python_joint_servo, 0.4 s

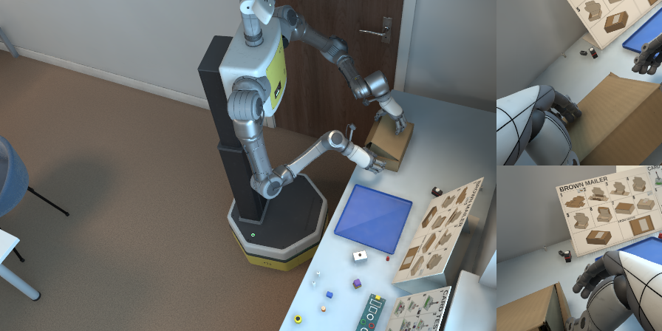R joints 5 14 -55 99 -39 -65 131, 530 -23 866, 51 51 -70, 69 -72 -2, 38, tips 14 25 134, 25 79 135, 7 79 135, -12 79 131. L joints 25 34 -48 115 23 -81 43, 542 137 904, -16 6 -99, -93 32 17, 90, tips 10 3 133, 25 -103 136, 6 -103 135, -11 -98 131. Torso joints 862. Base. Camera 621 -1324 2587, -29 54 -79, 94 29 -15
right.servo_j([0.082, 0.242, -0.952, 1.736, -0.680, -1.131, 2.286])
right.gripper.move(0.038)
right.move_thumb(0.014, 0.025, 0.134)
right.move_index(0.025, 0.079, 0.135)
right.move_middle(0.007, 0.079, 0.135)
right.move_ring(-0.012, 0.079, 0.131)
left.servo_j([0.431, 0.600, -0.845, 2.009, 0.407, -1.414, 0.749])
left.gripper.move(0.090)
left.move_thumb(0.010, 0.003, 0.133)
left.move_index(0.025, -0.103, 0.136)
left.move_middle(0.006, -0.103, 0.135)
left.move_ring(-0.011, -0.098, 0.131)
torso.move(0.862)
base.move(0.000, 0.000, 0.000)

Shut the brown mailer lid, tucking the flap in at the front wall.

right.servo_j([0.084, 0.239, -0.958, 1.701, -0.698, -1.125, 2.297])
right.gripper.move(0.049)
right.move_thumb(0.012, 0.014, 0.136)
left.servo_j([0.364, 0.602, -0.854, 2.005, 0.289, -1.296, 0.755])
left.gripper.move(0.075)
left.move_thumb(0.010, -0.002, 0.134)
left.move_index(0.024, -0.103, 0.136)
torso.move(0.861)
